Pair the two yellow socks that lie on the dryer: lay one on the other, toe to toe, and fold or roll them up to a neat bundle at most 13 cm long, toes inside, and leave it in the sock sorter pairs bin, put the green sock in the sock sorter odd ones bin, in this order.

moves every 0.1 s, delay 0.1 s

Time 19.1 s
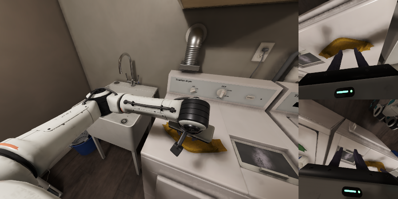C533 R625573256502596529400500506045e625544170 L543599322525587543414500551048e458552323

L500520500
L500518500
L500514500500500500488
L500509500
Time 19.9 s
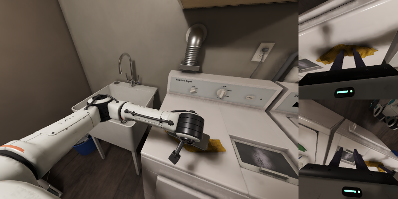C533 R625573256502596529400500506045e625544170 L543608323526587543414500551037e457558322

L499503499499500501490
L499503500500500500490
L500503500500500500490
L500503500500500501490
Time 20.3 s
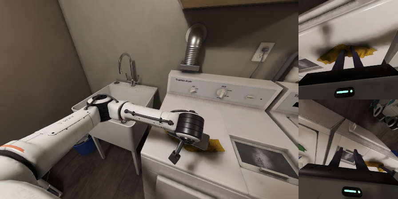C533 R625573256502596529400500506045e625544170 L543608323526587543414500551028e457558322

L500503500499500501490
L500503500499500500490
L499503500500500500491
L499503500500500501491
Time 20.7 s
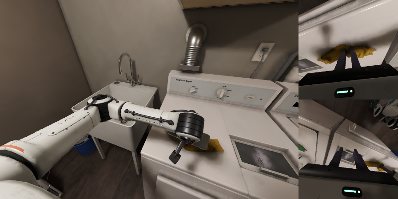C533 R625573256502596529400500506045e625544170 L543608323526587543414500551018e457558322

L500503500499500501491
L500503500499500500495
hold
hold
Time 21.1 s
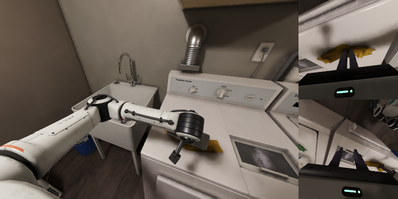C533 R625573256502596529400500506045e625544170 L543608323526587543414501551009e457558322

hold
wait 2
L500491500
L499479500499500501500
L497469502497500503500e501479504
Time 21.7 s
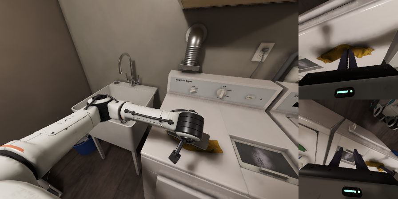C533 R625573256502596529400500506045e625544170 L543607322525587542414501550005e457557322

L493464504494500504500
L490465507490500506500
L488469508488500507500
L487470508488500508500e499472502
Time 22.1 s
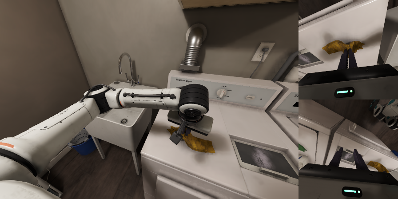C533 R625573256502596529400500506045e625544170 L540592324520592534414500551005e457548324

Re500501500 L486469508488500508500e497461501
L486469508487500508500e496460499
L487469508487500507500e499461496
L487469507488500507500e502464494
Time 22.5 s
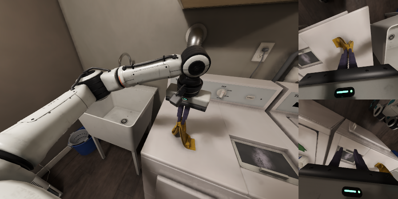C533 R625573256502596529400500506045e625544170 L534579328509598516414500551005e456534324

L487470507489500507500e504466492
L489475506490500506500e507473492
L493482505493500505500e508482493
L496491503497500503500e505490496
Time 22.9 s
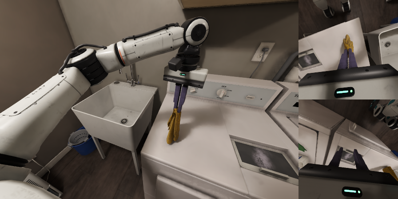C533 R625573256502596529400500506045e625544170 L529566331500600499414500551005e458520321

L499497500499500501500e501495498
hold
hold
L500501500
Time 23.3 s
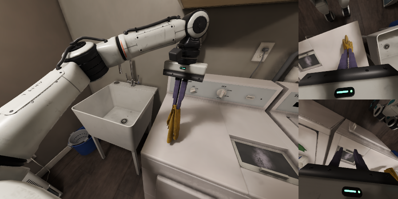C533 R625573256502596529400500506045e625544170 L528564331497600495414500551005e459517320

hold
hold
hold
hold
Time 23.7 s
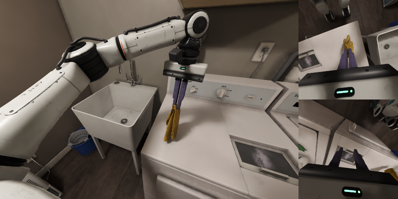C533 R625573256502596529400500506045e625544170 L528564331497600495414500551005e459517320

L507508496e503499499
L514516492e508498497
L521518488e515501496
L525518486e519505496
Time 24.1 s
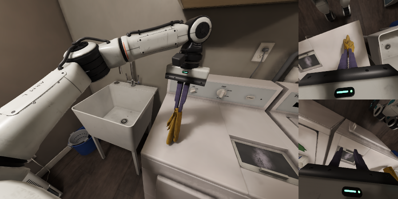C533 R625573256502596529400500506045e625544170 L531567330497600495414500551005e461516319

L527518484e522506495
L527517484
L528516484
L528517484
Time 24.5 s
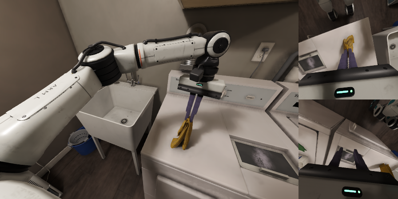C533 R625573256502596529400500506045e625544170 L542575323497600495414500551005e470519317

L528517484
L527516483
L527516483
L525516486
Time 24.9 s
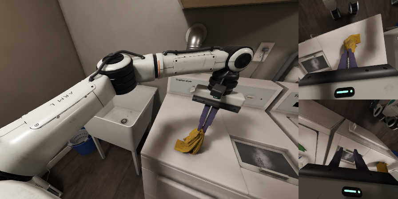C533 R625573256502596529400500506045e625544170 L554582316497600495414500551005e482523312

L511516494
L496515503e492505506
L484512509e483501512
L479511512
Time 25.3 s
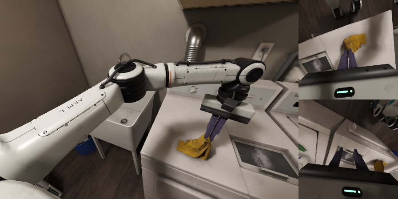C533 R625573256502596529400500506045e625544170 L559589313497600496414500551005e486527310

L479512512
L480515511
L482517511
L484519510
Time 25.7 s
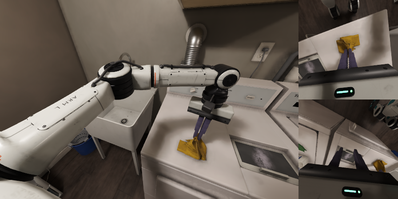C533 R625573256502596529400500506045e625544170 L550595318497600496414500551005e477528316

L486519508
L488516507500500500525
L492509504
L496503503
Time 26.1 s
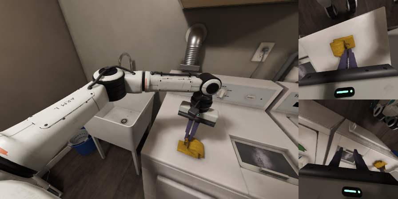C533 R625573256502596529400500506045e625544170 L544603322497600495414500551005e471533320

L498500501
hold
hold
hold
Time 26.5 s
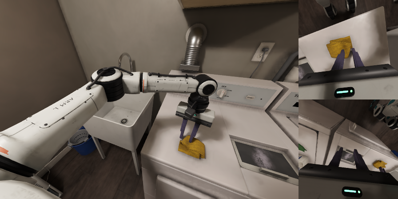C533 R625573256502596529400500506045e625544170 L543603322497600495414500551030e470533320

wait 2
L498498502
L495496504
L492493505
L492488504500500500530
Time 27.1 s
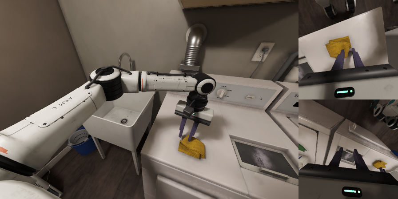C533 R625573256502596529400500506045e625544170 L541602323497600495414500551030e469533320

L495480502
L497473501
L488470504502497499500
L476469508505493498500
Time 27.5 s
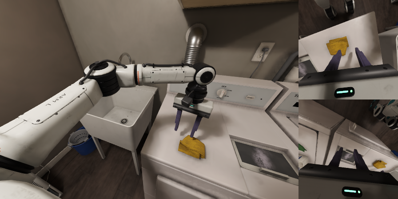C533 R625573256502596529400500506045e625544170 L539593324498600496414500550060e466529321

L464474512508490498500
L458481514509489497500
L456484514509488497500
L456483514509488497500
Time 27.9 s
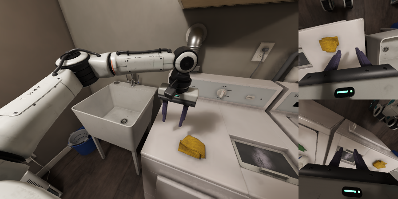C533 R625573256502596529400500506045e625544170 L523582330502600508407499537060e449523323

L458484514508488497500e456490495
L460485513507489498500e460491493
L468488510506491499500
L478492507505494499500
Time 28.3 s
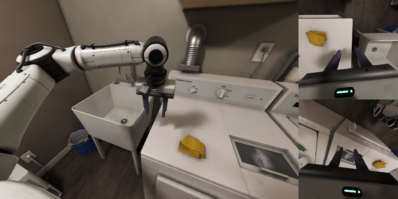C533 R625573256502596529400500506045e625544170 L505576335504598521402500520060e429519321

L489496504
hold
hold
hold
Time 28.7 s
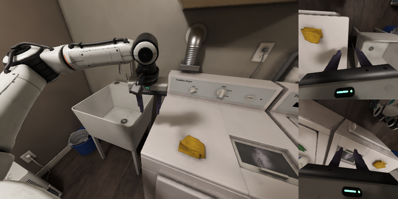C533 R625573256502596529400500506045e625544170 L501574337504597524401500516060e423519320

hold
B500500496
B500500490
B500500483
